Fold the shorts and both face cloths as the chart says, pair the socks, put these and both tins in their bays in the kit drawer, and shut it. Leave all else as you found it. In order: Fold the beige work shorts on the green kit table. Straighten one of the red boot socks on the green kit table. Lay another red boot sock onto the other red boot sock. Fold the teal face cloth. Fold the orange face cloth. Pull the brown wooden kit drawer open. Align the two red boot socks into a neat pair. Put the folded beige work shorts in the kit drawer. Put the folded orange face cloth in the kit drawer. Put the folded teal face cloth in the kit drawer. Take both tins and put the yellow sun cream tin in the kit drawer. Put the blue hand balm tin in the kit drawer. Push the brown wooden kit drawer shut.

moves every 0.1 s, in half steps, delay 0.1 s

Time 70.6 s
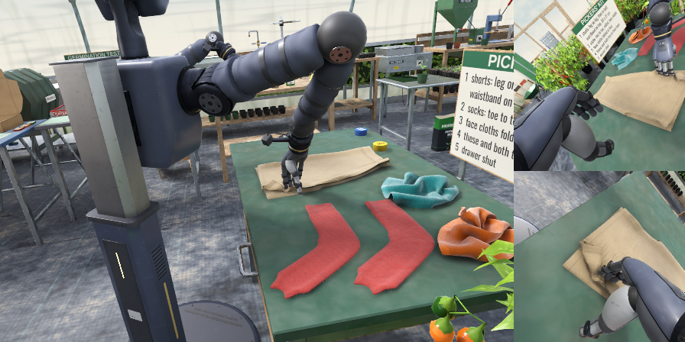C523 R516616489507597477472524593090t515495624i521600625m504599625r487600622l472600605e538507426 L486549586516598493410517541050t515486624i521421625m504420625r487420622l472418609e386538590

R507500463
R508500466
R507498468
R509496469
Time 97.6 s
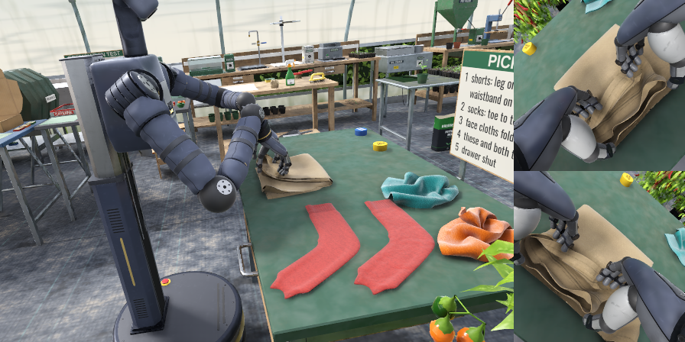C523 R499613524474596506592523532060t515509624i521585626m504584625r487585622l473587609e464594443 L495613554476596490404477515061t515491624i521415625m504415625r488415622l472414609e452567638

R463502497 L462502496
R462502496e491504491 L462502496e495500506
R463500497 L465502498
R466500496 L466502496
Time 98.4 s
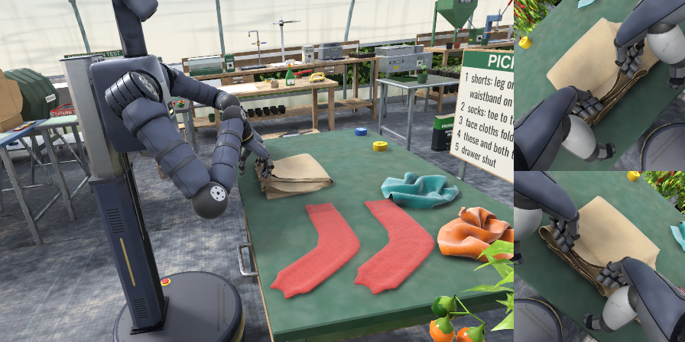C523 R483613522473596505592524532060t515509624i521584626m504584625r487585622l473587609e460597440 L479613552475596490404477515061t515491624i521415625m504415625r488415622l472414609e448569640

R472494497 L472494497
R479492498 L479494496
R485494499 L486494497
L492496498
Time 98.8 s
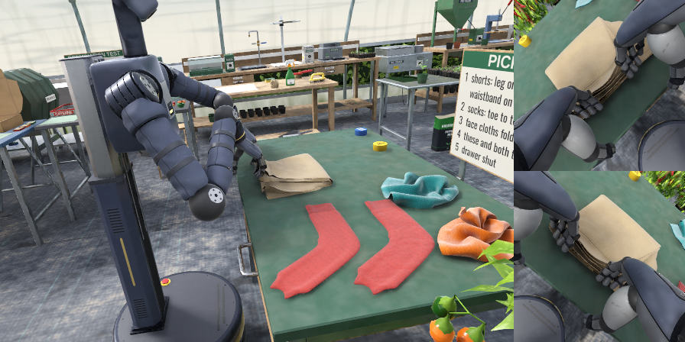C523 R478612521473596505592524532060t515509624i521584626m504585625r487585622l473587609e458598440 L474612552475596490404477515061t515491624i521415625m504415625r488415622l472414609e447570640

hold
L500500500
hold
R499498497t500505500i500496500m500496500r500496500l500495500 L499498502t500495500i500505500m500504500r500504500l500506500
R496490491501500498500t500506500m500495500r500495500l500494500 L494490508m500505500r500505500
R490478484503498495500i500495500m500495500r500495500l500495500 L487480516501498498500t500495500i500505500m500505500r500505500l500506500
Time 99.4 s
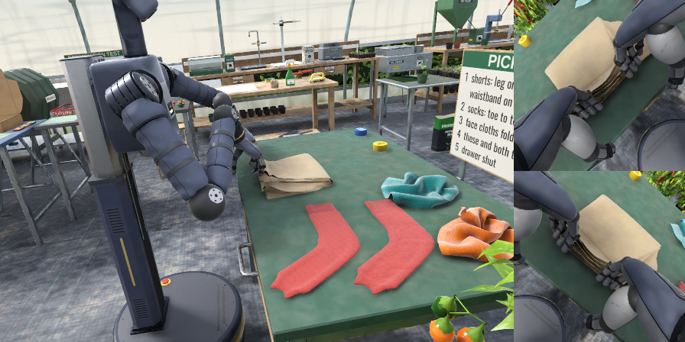C523 R477612521473596505592524532059t515510624i521584626m504584625r487584622l473586609e458598440 L473612552475596490404477515059t515490624i521416625m504416625r488416622l472415609e447570640

R487466473502496492500t500504500i500495500m500495500r500495500l500497500 L484468523500498496500t500496500i500505500m500505500r500505500
R488460467503494490500t500504500i500498500m500499500l500498500 L487470521i500502500m500501500
R493474479t501515498i500492499m500496500 Lt501485498i499508499m500503499
R499492493501498498500t500503500i500497500m500499500 Lt500497500i500502500m500501500
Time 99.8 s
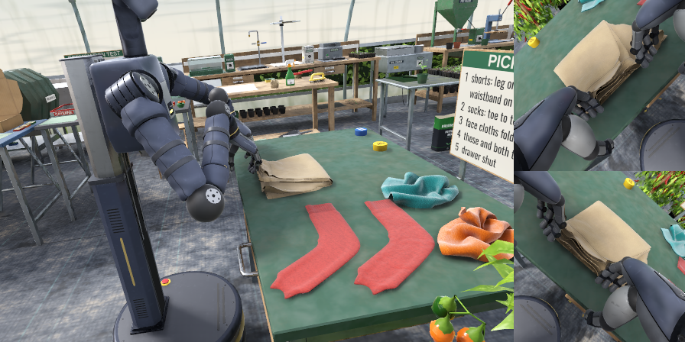C523 R475605516478597506592518535046t515516624i521578626m504578625r487578622l473580609e457596435 L470606556477597489403479514047t515484624i521423625m504422625r488422622l472421609e444567644

Rt499497500i500499500m500499500 Lt500488498i500507499m500505499
Rt499493501i500503500 Lt499506501i500497501m500501501
R502500501 L502498501
R513496500 L512496504
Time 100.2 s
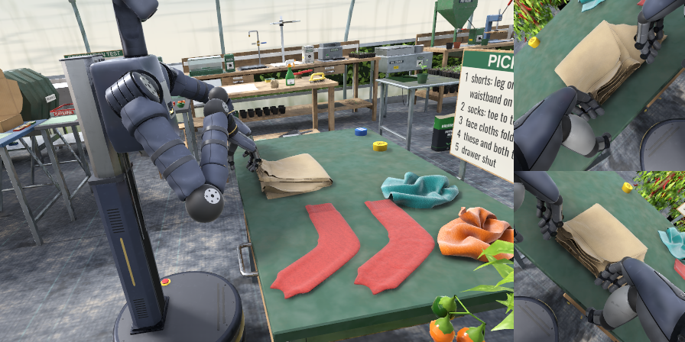C523 R475604515479598507592517536042t515518624i521575625m504576625r487577622l472579609e457595434 L470606556477597489403479514033t515475623i521428625m504425625r488423622l472421609e444566644

R530494499501500498500 L523494507
R547490495 L538490513
R560484492502500496500 L550484516e505472512
R564478489503500495500 L553476520499502497500e503470513
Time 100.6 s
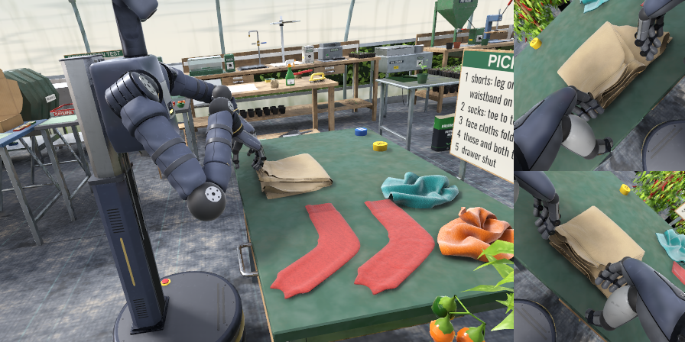C523 R481603515480598507592517536044t515517625i521576625m504576625r487577622l473579609e459593434 L475605558477597489403478514043t515482625i521424626m504424626r488423622l472421609e445565645

R562474484501498494500 L550470525500504496500
R556468477501494489500 L546462530500508491500
R552460472502490487500 L542456532501512485500
R545452464503486486500 L538450537502512483500
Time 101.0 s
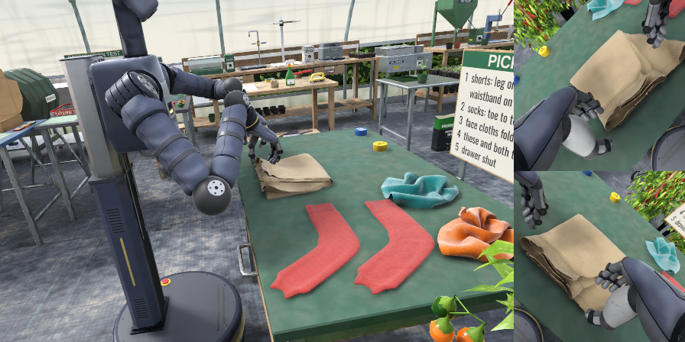C523 R495597511485599507592511538044t515517625i521576625m504576625r487577622l473579609e463588431 L487598563480597490403482518043t515482625i521424626m504424626r488423622l472421609e444558648

R543448459502486483500 L535444538502512483500
R541444458502488483500 L533440537501514485500
R538442459503488486500 L531440536501514485500
R537442462502486487500 L529440535501514485500
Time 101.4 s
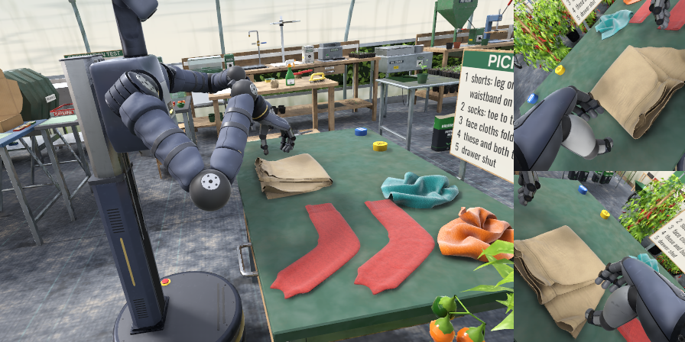C523 R505586503496600508588500547044t515517625i521576625m504576625r487577622l472579609e464581423 L495586571491599493404494527043t515482625i521424626m504424626r488423622l472421609e439551653

R535442466500486487500 L530440533502514487500
R536440469501486485500 L529440530502514487500
R535440471502486487500 L529440528503514490500
R530442475501486489500 L524440523503514490500
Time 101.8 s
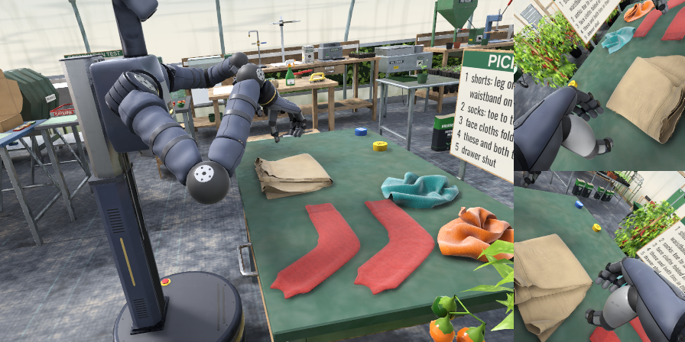C523 R514573495505599509582491557044t515517625i521576625m504576625r487577622l472579609e465574417 L502573579501600494407503538043t515482625i521424626m504424626r488423622l472421609e435546656

R526446475501488489500 L521446520502514492500
R520456483502490492500 L516458517501510494500
R513470488501492494500 L511470510502506496500e501486503
R507484495 L506484505501504498500
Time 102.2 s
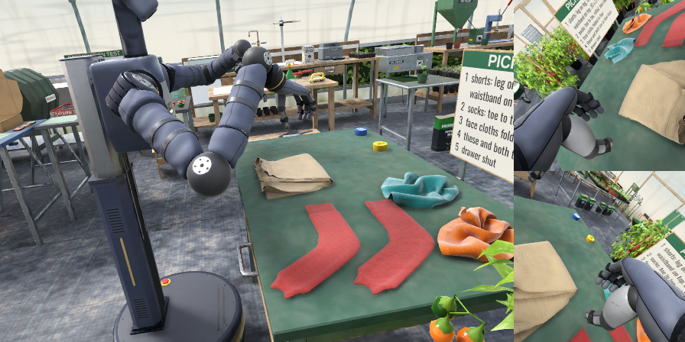C523 R520561490512599511575484564044t515517625i521576625m504576625r487577622l472579609e467568415 L507561583507600495412508547043t515482625i521424626m504424626r488423622l472421609e435542656

hold
hold
hold
B500500498
B500500491
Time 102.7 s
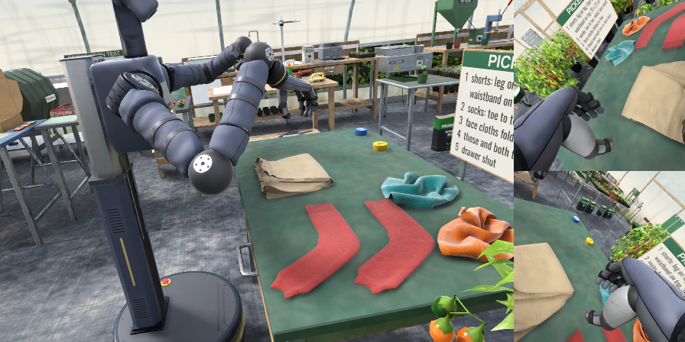C523 R521559490513599511574483565044t515517625i521576625m504576625r487577622l472579609e468567415 L508559584507600496413509548043t515482625i521424626m504424626r488423622l472421609e436541656

B500500481
B500500471
R500500496 B500500463
R498500495 B500500454
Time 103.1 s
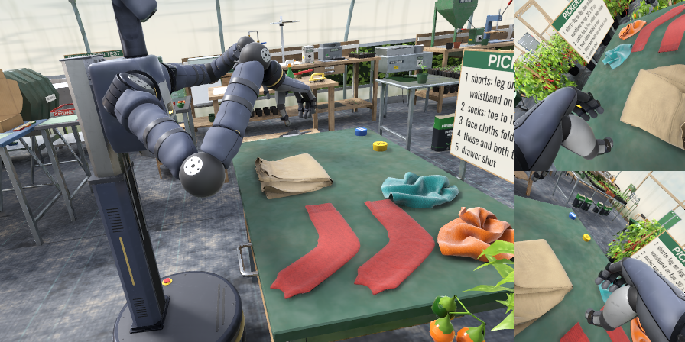C523 R519559483513599510577483561044t515517625i521576625m504576625r487577622l472579609e462567412 L511559578507600495415509553043t515482625i521424626m504424626r488423622l472421609e442541654

L499500497 B500500446
B500500440
B500500434
L501498498 B500500429
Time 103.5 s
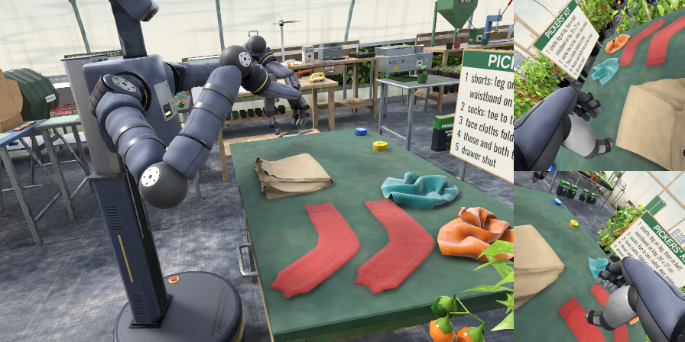C523 R511559463515599508586483548044t515517625i521576625m504576625r487577622l472579609e443567401 L518559558506600494425509565043t515482625i521424626m504424626r488423622l472421609e463541644

B500500425
B500500422
R498500499 B500500420
R498500499500502500500 B500500420
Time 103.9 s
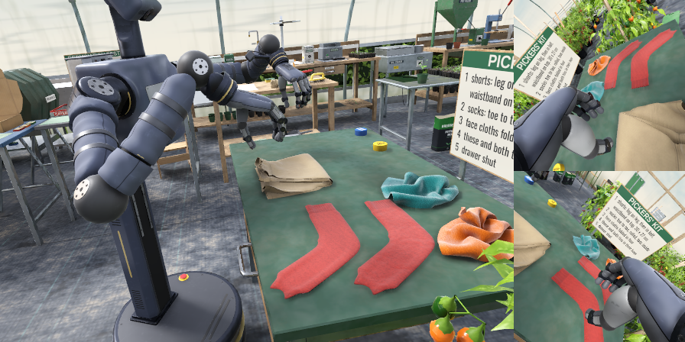C523 R494559438516599505595483528044t515517625i521576625m504576625r487577622l472579609e414567393 L523559528505600493442509581043t515482625i521424626m504424626r488423622l472421609e488541625

B500500421
B500500423
B500500426
B500500431
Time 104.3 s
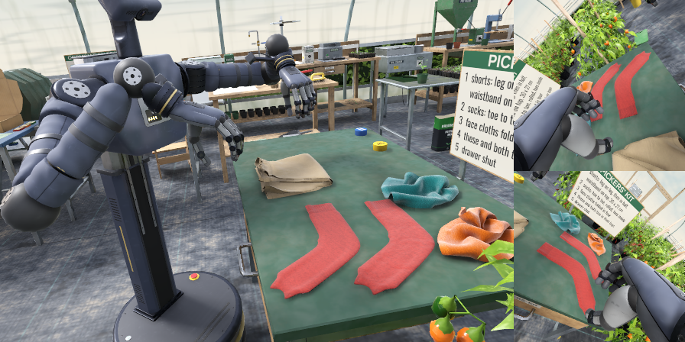C523 R470559415517599500599483503044t515517625i521576625m504576625r487577622l472579609e382567391 L520559496503600492463508592043t515482625i521424626m504424626r488423622l472421609e510541598

B500500436
B500500442
B500500449
B500500458
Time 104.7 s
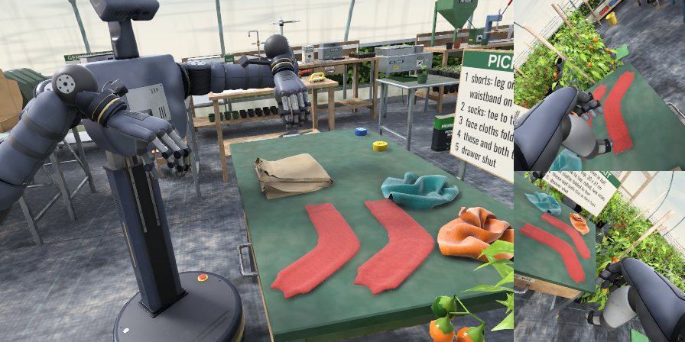C523 R447559402517599497597483483044t515517625i521576625m504576625r487577622l472579609e356567396 L512559471501600492482508598043t515482625i521424626m504424626r488423622l472421609e523541573

R502500501 L501500503 B500500466
B500500475
R504498502500498500500 B500500485
L501500503
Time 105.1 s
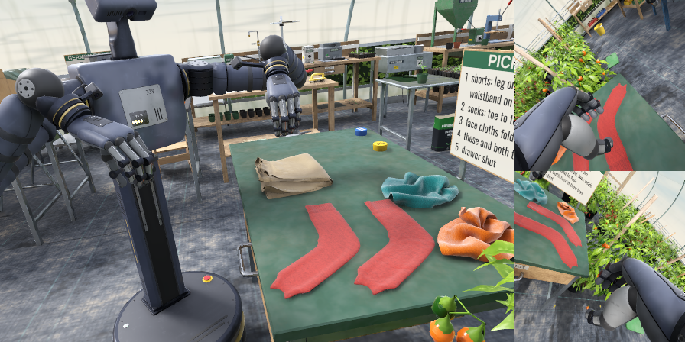C523 R434559396516599495595483473044t515517625i521576625m504576625r487577622l472579609e342568401 L506559458500600492493508599043t515482625i521424626m504424626r488423622l472421609e527541559

B508500505
R501500503 B521500514
B534501524
L511506492 B545502533
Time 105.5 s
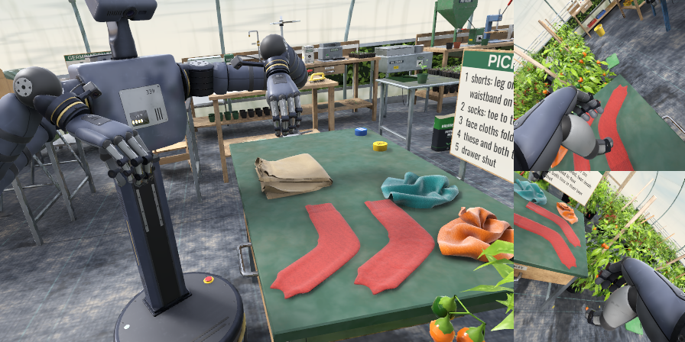C523 R436558395517598495595482474044t515517625i521576625m504576625r487577622l472579609e346567397 L508558457501600491492509599043t515482625i521424626m504424626r488423622l472421609e529541557

R510504494 L509506496 B554502538
B559502538
R502500501 B560502539
B556502539
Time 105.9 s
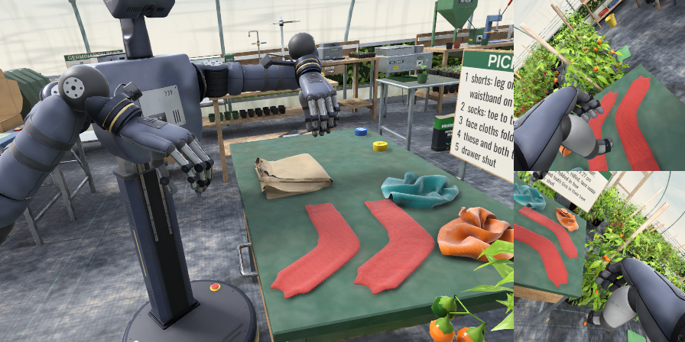C523 R467559383517599497597483485044t515517625i521576625m504576625r487577622l472579609e375568376 L531559453501600491481509598043t515482625i521424626m504424626r488423622l472421609e540541555

B549502534
B539501526
B526501517
R492496503 L492496503 B512500508
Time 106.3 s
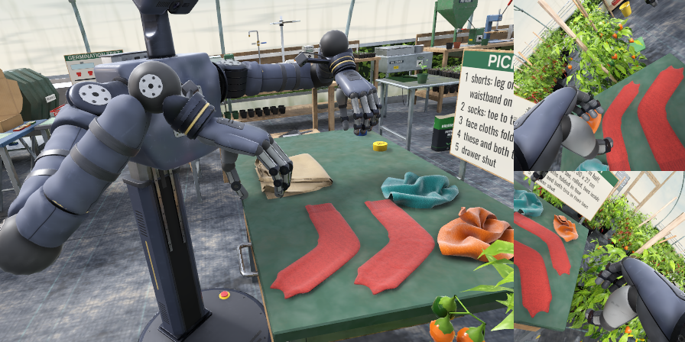C523 R496560375517599499599483495044t515517625i521576625m504576625r487577622l472579609e405568359 L553560451502600492471508595043t515482625i521424626m504424626r488423622l472421609e550541554

hold
hold
hold
hold
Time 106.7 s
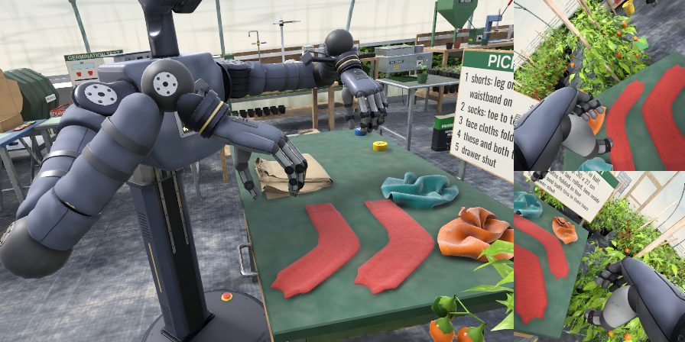C523 R499559374517599499598483497044t515517625i521576625m504576625r487577622l472579609e409567357 L554559452502600492470509595043t515482625i521424626m504424626r488423622l472421609e552541554

hold
hold
hold
R509504504500496500500 L503504504
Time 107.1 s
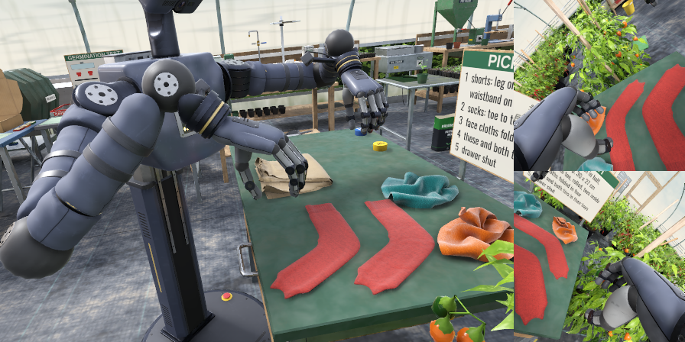C523 R500559374517599499598483497044t515517625i521576625m504576625r487577622l472579609e409568357 L555560451502600492470509595043t515482625i521424626m504424626r488423622l472421609e552541554

R522512509499492502500 L511512505500502500500
R538520514498488504500 L519522507502504501500
R548526520498482504500 L523526512502504501500
R554530522500480504500 L525530513502504501500
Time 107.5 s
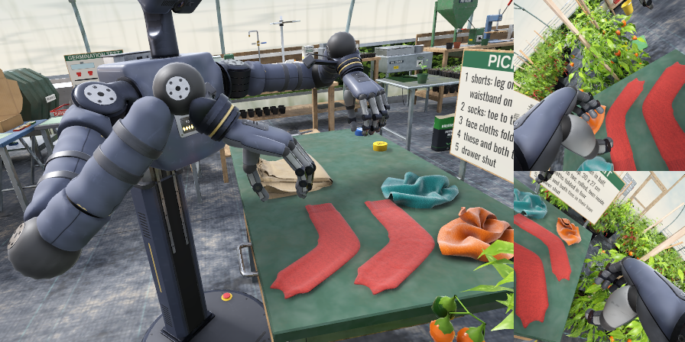C523 R504562376516599500599484502044t515517625i521576625m504576625r487577622l472579609e414569357 L557562453502600492471508595043t515482625i521424626m504424626r488423622l472421609e551542555

R554534522500478504500 L524536514503504499500
R554538522498478504500 L523538512501504498500
R552540522498478504500 L523540512502504501500
R550540521498478504500 L523542512502504501500
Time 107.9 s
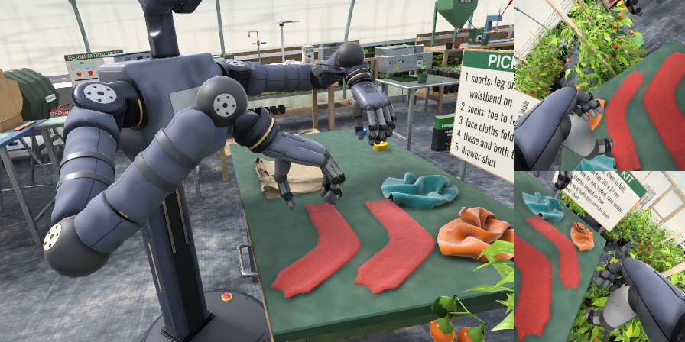C523 R516569381512599501598488518044t515517625i521576625m504576625r487577622l472579609e424571360 L562569455502600493474507596043t515482625i521424626m504424626r488423622l472421609e549544559

R548542520498478504500 L520542510500506500500
R546544519498478504500 L518542509502506501500
R545544518498478504500 L518544509503504499500
R543546517498478504500 L519546507503504499500
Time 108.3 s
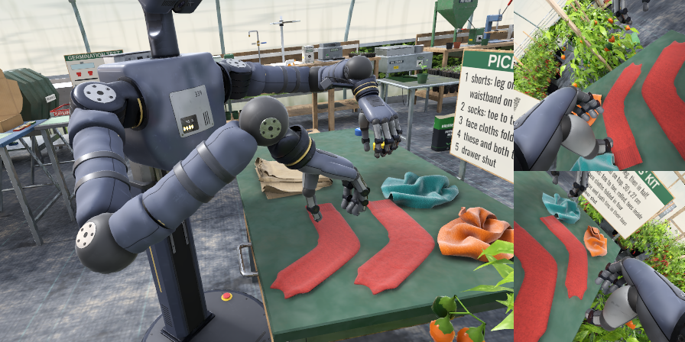C523 R526579385508600502593492535044t515517625i521576625m504576625r487577622l472579609e434573364 L567579458501600495478505597043t515482625i521424626m504424626r488423622l472421609e548546561

R541546516498478504500 L516548508502504501500
R539548515500478504500 L514548507500504500500
R538548514500480504500 L514548507501504498500
R538550514499482502500 L514550507503504499500
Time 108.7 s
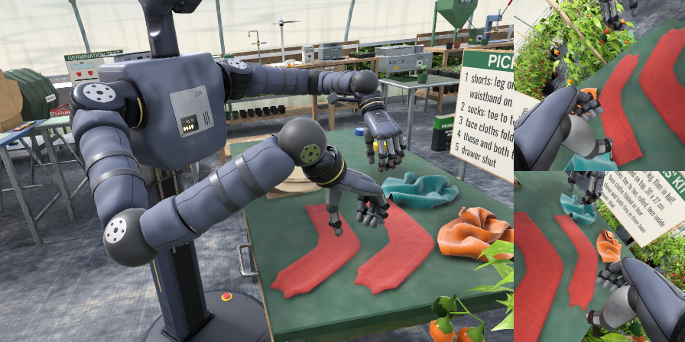C523 R536589389504600502586495551044t515517625i521576625m504576625r487577622l472579609e442574368 L570589459501600496481504598043t515482625i521424626m504424626r488423622l472421609e547549562

R538552514497484501500 L513552504502504501500
R538556514497486501500 L512554504502502501500
R536556513497486501500 L512556504504502502500
R532558512499486502500 L510558503e502510492
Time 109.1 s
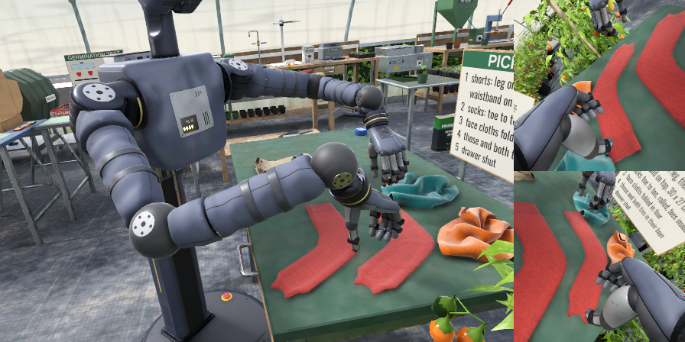C523 R544601392502600501579498561044t515517625i521576625m504576625r487577622l472579609e450575374 L573601461500600498484502599043t515482625i521424626m504424626r488423622l472421609e546552561

R527560509499486502500 L508562502503502499500
R517558506497488501500 L506558501503502499500
R507552504497492501500 L502554501
R502542501500496500500 L499542502500502500500
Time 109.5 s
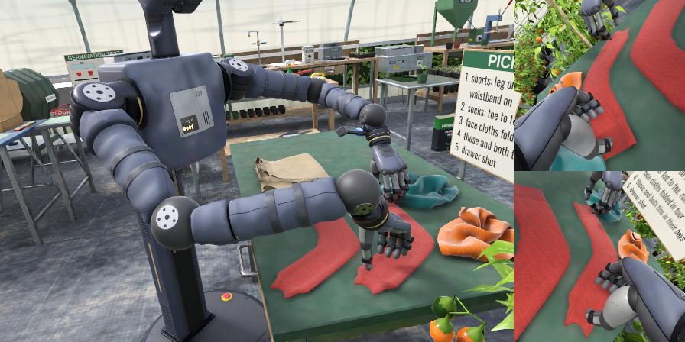C523 R550614394500600500572500569044t515517625i521576625m504576625r487577622l472579609e457576380 L575614461500600500485500599043t515482625i521424626m504424626r488423622l472421609e547555559

R500530500 L499528502
R498514499 L498514499
R498504499
Lm500499500
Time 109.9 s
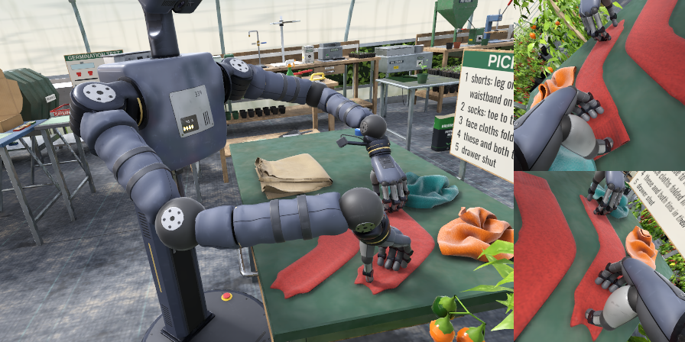C523 R550621395500600501571500571044t515517625i521576625m504576625r487577622l472579609e457578382 L575621461500600500486500599043t515482625i521424626m504424625r488423622l472421609e546558558

hold
R500502500t500505499i500496500m500496500r500495500l500495500 Lt501495500i500505500m500504500r500505500l500505500
R502502501t500506500 L501502498i500506500m500505500l500506500
R504502502i500496500m500496500r500495500l500495500 L501502494t500495500i500506500m500505500r500505500l500506500
R505502503t500504500i500496500m500496500r500494500l500495500 L501502494t500495500i500507500m500505500r500505500l500506500
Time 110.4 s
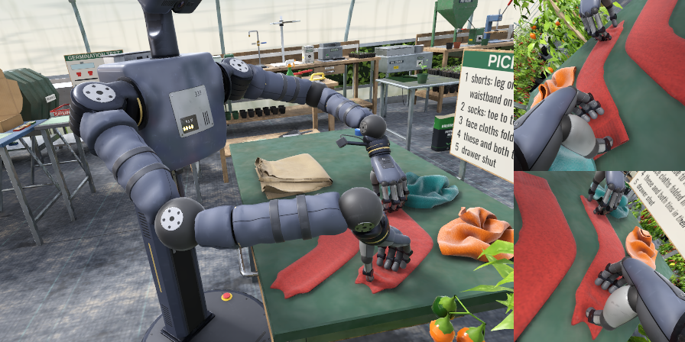C523 R550621395500600500571500571038t515520624i521574625m504574625r487573622l472575609e457578382 L575621461500600500486500599037t515480625i521427626m504427625r488427622l472425609e546558558

R506502505t500504500i500496500m500496500r500494500l500495500 L501502494t500495500i500506500m500505500r500505500l500505500
R506502505t500504500i500496500m500496500r500494500l500495500 L501502494t500495500i500507500m500505500r500506500l500505500
R504502504t500504500i500496500m500496500r500494500l500495500 L501502494t500495500i500507500m500505500r500506500l500505500
R504502504t500505500i500496500m500496500r500494500l500495500 L501504494t500494500i500507500m500505500r500506500l500505500
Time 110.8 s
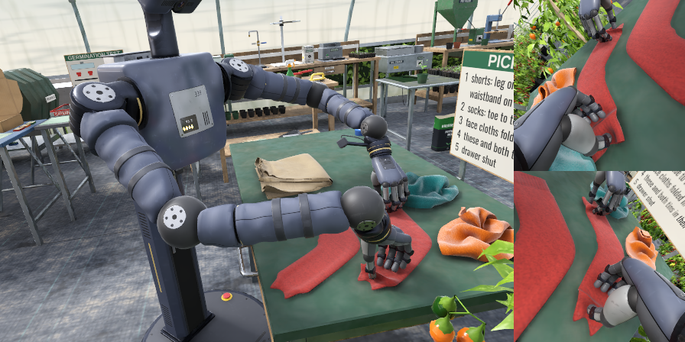C523 R551621396500600500571500571029t515525624i521569625m504569625r487566622l472569609e458577383 L576621460500600500486500599026t515475625i521435626m504433625r488433622l472432609e547558557

R506502505t500505500i500496500m500496500r500494500l500495500 L501504494t500494499i500507499m500505500r500506500l500505500
R506502505t500505500i500496500m500496500r500494500l500495500 L501504494t500494500i500508499m500505500r500506500l500505500
R506502505t500505500i500496500m500496500r500494500l500495500 L503504495t500495500i500507500m500505500r500506500l500505500
R506502505t500505500i500496501m500496501r500494500l500495500 L503502495t500496500i500506500m500505500r500506500l500505500
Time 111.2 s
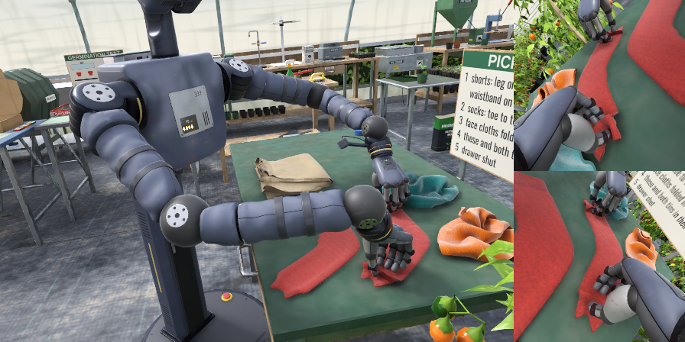C523 R552621397500600500571500571019t515530625i521564625m504564625r487559622l472563609e459577384 L576621458500600500486500599012t515468624i521443626m504440625r488440622l472438609e547559555

R504502504t500505500i500496501m500496501r500494500l500495500 L501504494t500494500i500506499m500505500r500506500l500505500
R504504504t500505500i500495500m500495500r500494500l500495500 L501504494t500494500i500507498m500505500r500506500l500505500
R504504504t500505500i500493500m500494500r500494499l501495500 L503504495t500494500m500505500r500506499l500505500
R504504502t500506500i500494500m500495500l501495500 L502504496t500494499m500505500r500505499l500505500
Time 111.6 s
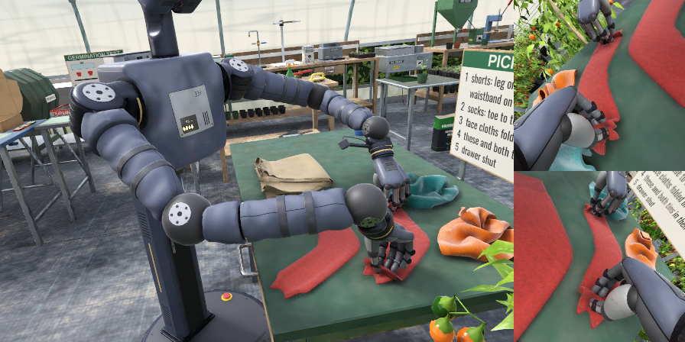C523 R553621398500600500571500571008t515535625i521558626m504559625r487551622l472557609e460577384 L576621457500600500486500599002t515464625i521449626m504446625r488448622l472444609e548559554

Rt500506500i500494500m500495500l500495500 Lt500497499m500506500l500505500
Rt500507499i500493498m500494499l500495500 Lt501488497m500502499
R500504500t500508499i500493498m500494499 Lt502473490i499512495m501505496
Rt500504499i500495499m500494500 Lt505460481i498519491m501508494
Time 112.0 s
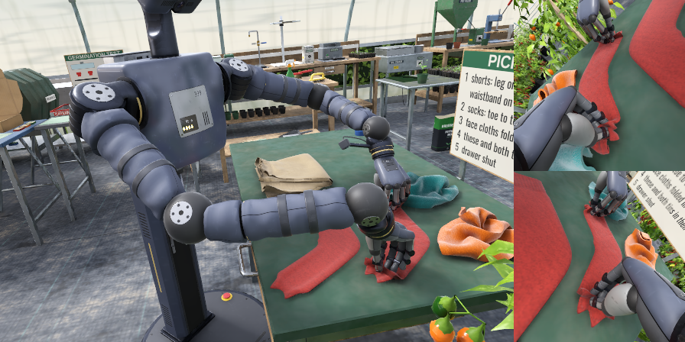C523 R554621398500600500571500571000t515538626i521553626m504553626r487547621l472550609e461577385 L576621456500600500486500599000t515464626i521450626m504450626r488453621l472450609e548560554

Rt501511496i499493498m500497498 Lt505457477i497522489m501511494
Rt502527489i498485494m501493496
Rt505541480i497479490m501489494
Rt506545476i497476488m501488493 Li497524489
hold
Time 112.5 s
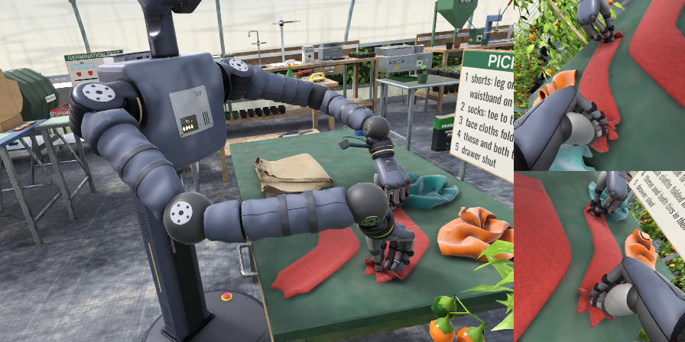C523 R554621398500600500571500571000t515538626i521552626m505552626r487547621l472549609e461577385 L576621456500600500486500599000t515461625i521448626m505449626r488453621l472451609e548560554

Li497524488
Lt506458477m500512494
hold
hold
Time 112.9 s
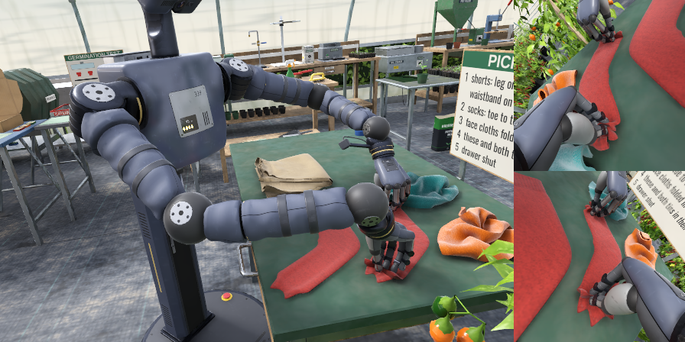C523 R554621398500600500571500571000t516539626i522552626m507552626r487547621l472549609e461577385 L576621456500600500486500599000t515460625i522448626m504449625r488453621l472451609e548560554

hold
R500496500 L500496500t506459477i496525488
R500486500 L500486500
R497472501 L497472501
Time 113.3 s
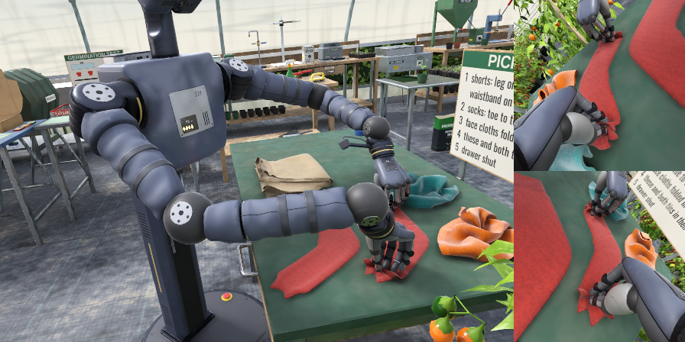C523 R554620398500600500571500571000t516539626i522552626m507552626r487547621l472549609e461577385 L576620456500600500486500599000t514459625i522447626m502451625r488453621l472451609e548559554

R495460502 L494458499m503510495
R488450501 L488450501t506460478
R483448498 L483450503
R476458499 L478458500
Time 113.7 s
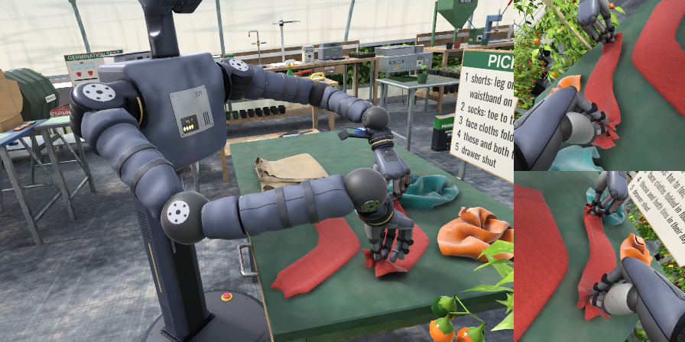C523 R552612398500600500571500571000t516539626i522552626m507552626r487547621l472549609e460575382 L575612456500600500486500599000t514458625i523448626m502451625r488453621l472451609e548557555

R470468501 L471468499i495526487m503511494
R464478500 L464478500
R457484501 L457482501
R451490500 L451488500t505460477
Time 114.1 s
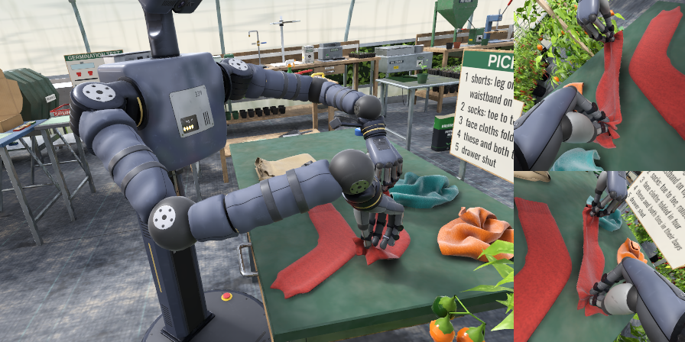C523 R546605398500600500571500571000t516539626i522552626m507552626r487547621l472549609e455575378 L569605457500600500486500599000t516457625i523447627m507449626r488453621l472451609e548554558

R448492501 L446492500
R446494500 L446496500
R447498498 L446498500
R447500498 L447500498
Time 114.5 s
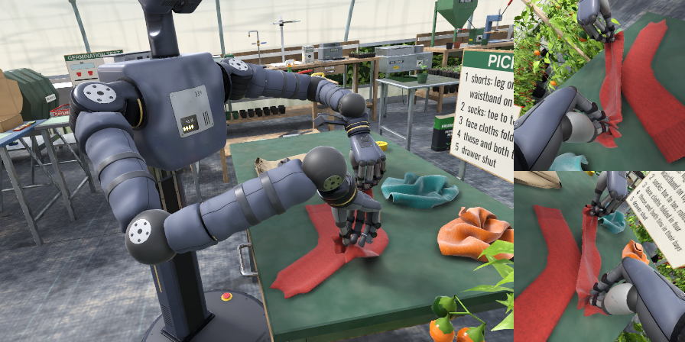C523 R535603398500600500571500571000t516539626i522552626m507552626r487547621l472549609e445579374 L558603456500600500486500599000t517457625i523447627m508449627r488453621l472451609e547553560

R447502498 L447502498
R447506498e451506482 L447506498e501500498
R449508499 L447508498
R455512500 L454510497
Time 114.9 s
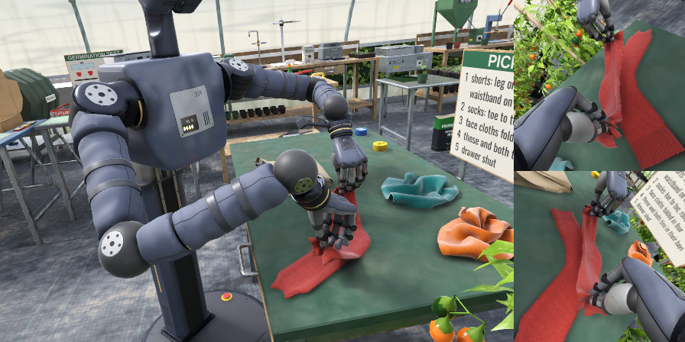C523 R523603398500600500571500571000t516539626i522552626m507552626r487547621l472549609e435581370 L546604456500600500486500599000t517457625i523447627m508449627r488453621l472451609e546554560

R462514499 L462514499
R470524501 L471524504
R478534504 L477534506
R486532506 L484532505
